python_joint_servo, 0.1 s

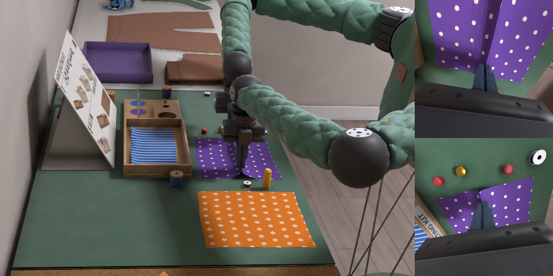R joints 94 49 -103 126 85 -80 -6, 607 -159 34, 0 0 -100, -99 12 0, 2. L joints 88 35 -96 119 -95 84 -13, 632 29 34, 0 0 -100, -99 12 0, 2. Torso joints 570. Camera 1134 1622 891, -22 -88 -43, -97 22 6
right.servo_j([1.633, 0.862, -1.796, 2.202, 1.491, -1.399, -0.104])
right.gripper.move(0.002)
left.servo_j([1.537, 0.606, -1.677, 2.072, -1.665, 1.472, -0.221])
left.gripper.move(0.002)
torso.move(0.570)

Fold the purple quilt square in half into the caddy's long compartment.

right.servo_j([1.654, 0.863, -1.790, 2.204, 1.517, -1.411, -0.108])
right.gripper.move(0.000)
left.servo_j([1.551, 0.609, -1.664, 2.076, -1.644, 1.486, -0.222])
left.gripper.move(0.000)
torso.move(0.577)
